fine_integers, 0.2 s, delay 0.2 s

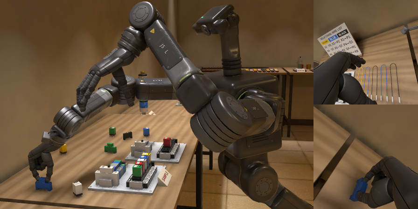R 681 -70 45, 0 0 -100, 87 -50 0, 11, tips 15 27 125, 15 63 126, 6 44 74, -10 40 66, -21 39 59. L 486 234 337, 0 0 -100, -100 0 0, 96, tips 15 12 123, 21 -106 124, 4 -106 125, -13 -107 122, -28 -104 102. Base. Camera 574 1070 502, -24 -95 -20, -97 25 -3
68109,-7002,4456,-27188,-15716,-25,1121,1495,2745,12497,1507,6340,12634,615,4392,7400,-975,4028,6564,-2119,3889,5946,48636,23359,33695,22204,-22185,29,9600,1506,1201,12308,2108,-10565,12424,399,-10619,12530,-1252,-10691,12154,-2811,-10439,10221,0,0,0

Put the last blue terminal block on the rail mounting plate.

67961,-7120,6561,-27121,-15835,11,0,1590,4243,12001,1703,4900,12038,615,4392,7100,-975,4028,6264,-2019,3889,5646,48660,23357,33685,22201,-22183,28,9600,1506,1201,12308,2108,-10565,12424,399,-10619,12530,-1252,-10691,12154,-2811,-10439,10221,-11,-5,1
